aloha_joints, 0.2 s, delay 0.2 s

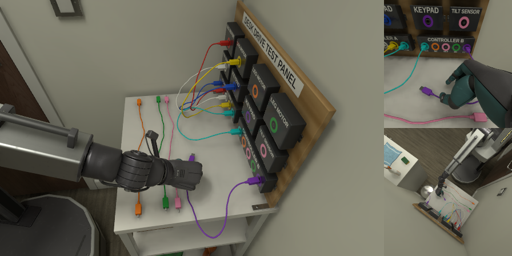R joints -7 67 128 47 -31 -13, 715 200 58, -1 58 -82, 100 -1 -1, 10, tips 15 28 122, 15 68 123, 7 36 86, -9 31 79, -18 32 70. Torso joints 710. Base. Camera 758 -191 644, -7 69 -72, 99 13 2
[-0.128, 1.171, 0.128, 0.816, -0.544, -0.222, 0.10, 0.015, 0.028, 0.122, 0.015, 0.068, 0.123, 0.007, 0.036, 0.086, -0.009, 0.031, 0.079, -0.018, 0.032, 0.070, 0.710, 0.000, 0.000, 0.000]

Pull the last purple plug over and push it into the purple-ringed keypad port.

[-0.182, 1.112, 0.127, 0.936, -0.426, -0.160, 0.10, 0.015, 0.027, 0.122, 0.015, 0.068, 0.123, 0.007, 0.036, 0.086, -0.008, 0.032, 0.078, -0.017, 0.033, 0.071, 0.710, 0.000, 0.000, 0.000]
